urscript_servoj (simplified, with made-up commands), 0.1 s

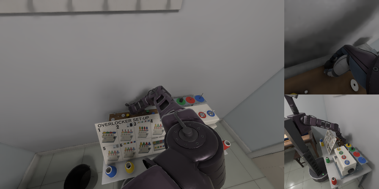R joints 59 42 -115 66 37 -59 157, 483 -384 27, 24 1 -97, 4 -100 0, 19, tips 12 17 105, 12 59 106, 5 37 62, -8 33 55, -18 33 50. Torso joints 771. Base. Head -45 46. Camera 108 -60 753, 49 -49 -72, -71 -71 0
servoj([1.0250, 0.7401, -2.0129, 1.1540, 0.6504, -1.0258, 2.7358])
rq_move(196)
set_thumb([0.012, 0.017, 0.105])
set_index([0.012, 0.059, 0.106])
set_middle([0.005, 0.037, 0.062])
set_ring([-0.008, 0.033, 0.055])
set_little([-0.018, 0.033, 0.050])
set_torso([0.771])
set_base([0.000, 0.000, 0.0000])
set_head([-0.7847, 0.8036])

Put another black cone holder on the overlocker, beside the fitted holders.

servoj([1.0245, 0.7401, -2.0129, 1.1539, 0.6484, -1.0266, 2.7377])
rq_move(222)
set_thumb([0.012, 0.023, 0.105])
set_index([0.012, 0.052, 0.106])
set_little([-0.017, 0.033, 0.049])
set_base([0.000, 0.000, -0.0001])
set_head([-0.7822, 0.8040])
